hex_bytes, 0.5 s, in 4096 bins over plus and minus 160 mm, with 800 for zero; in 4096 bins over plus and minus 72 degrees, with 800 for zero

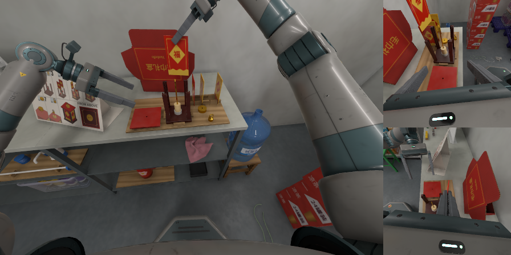R -64 147 607, -69 72 7, 10 0 100, 2. L -255 308 463, 72 64 25, 33 0 -94, 128. Base. Camera 1350, 0 74 67, 100 0 0

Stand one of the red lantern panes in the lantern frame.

81B7B48A28A880375BFFF800800800800800800000800800800
